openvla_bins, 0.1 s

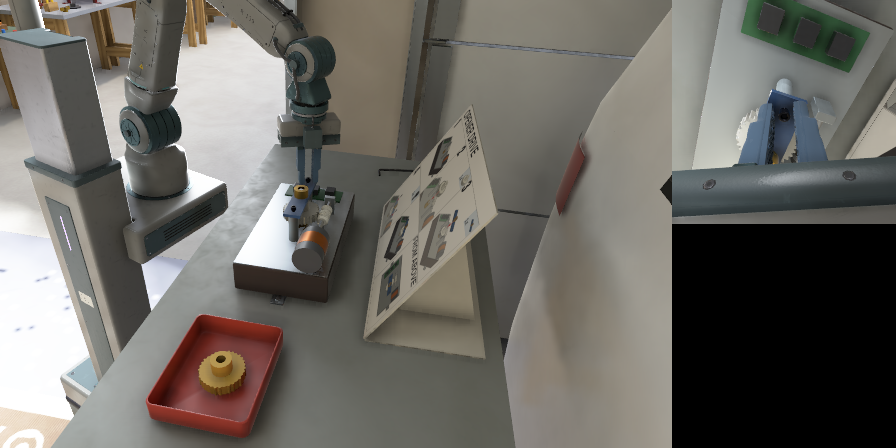R -55 -95 935, -5 84 54, 97 -10 23, 16. Base. Camera 573, 5 -83 -55

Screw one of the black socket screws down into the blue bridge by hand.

129 129 129 130 90 103 36 128 128 128
